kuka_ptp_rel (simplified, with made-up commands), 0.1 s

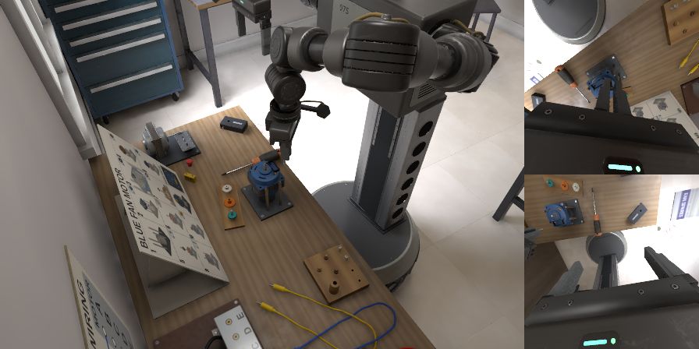R joints 155 21 -120 129 -48 45 -161, 356 -150 375, 0 0 -100, 0 -100 0, 110. L joints 118 13 -110 121 -65 17 147, 423 96 203, 0 1 -100, 76 65 0, 8. Torso joints 700. Base. Camera 819 681 895, -33 -59 -74, -85 53 -5

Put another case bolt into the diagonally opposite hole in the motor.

R: PTP_REL {A1 0.03, A2 0.08, A3 0.01, A4 0.11, A5 0.01, A6 -0.04, A7 0.04}
L: PTP_REL {A1 -1.85, A2 -0.81, A3 -0.68, A4 -0.63, A5 0.19, A6 -1.91, A7 -0.05}
L: GRIP(5.2)
